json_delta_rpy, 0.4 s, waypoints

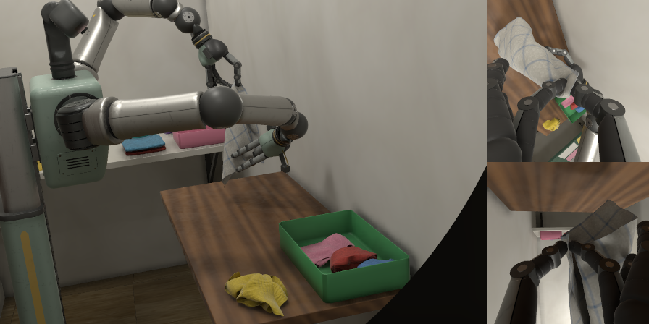R 589 -14 145, -16 83 -54, -98 -19 -1, 0, tips 0 -9 146, 23 87 141, 0 8 148, -23 86 142. L 545 48 366, 46 -30 -84, 73 -40 55, 0, tips 0 7 145, 23 -78 145, 0 -7 149, -23 -88 141. Base. Camera -3 -1859 686, 27 92 -27, 95 -30 -9

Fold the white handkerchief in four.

{"right": {"position": {"x": -5.5, "y": -18.8, "z": 8.2}, "rotation": {"roll": -2.1, "pitch": -3.9, "yaw": -2.7}, "thumb": {"thumb_x": 0.0, "thumb_y": 10.1, "thumb_z": -4.3}, "index": {"index_x": 0.0, "index_y": -4.6, "index_z": 2.8}, "middle": {"middle_x": 0.0, "middle_y": -16.1, "middle_z": -7.3}, "ring": {"ring_x": 0.0, "ring_y": 3.7, "ring_z": -2.8}}, "left": {"position": {"x": 0.1, "y": -0.1, "z": 0.3}, "rotation": {"roll": 2.5, "pitch": -3.3, "yaw": -7.5}, "thumb": {"thumb_x": 0.0, "thumb_y": -9.4, "thumb_z": -4.2}, "index": {"index_x": 0.0, "index_y": -0.6, "index_z": -0.2}, "middle": {"middle_x": 0.0, "middle_y": 18.2, "middle_z": -9.1}, "ring": {"ring_x": 0.0, "ring_y": -0.6, "ring_z": -0.2}}, "base": {"forward": 0.1, "left": 0.1, "turn_left": 0.0}}
